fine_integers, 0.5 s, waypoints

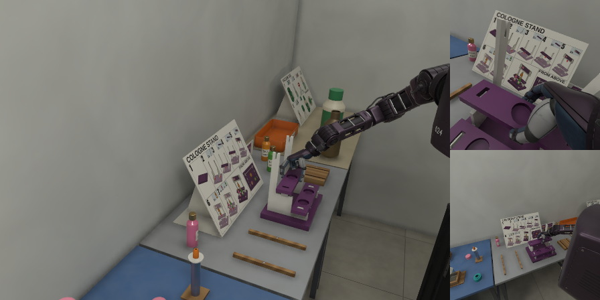R 416 -348 131, 17 33 -93, 88 -48 -1, 52, tips 13 8 104, 20 72 105, 5 72 105, -9 36 47, -19 35 43. Base. Camera 807 890 816, -10 -90 -42, -100 9 4
41569,-34756,13054,-24971,-14706,-4796,5177,1272,771,10437,1976,7207,10532,542,7210,10491,-893,3606,4690,-1855,3505,4277,0,0,0

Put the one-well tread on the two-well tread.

41561,-34814,12033,-24978,-14708,-4799,3687,1355,1873,10349,1998,6631,10527,535,6649,10421,-862,3578,4702,-1808,3463,4282,-1,18,3
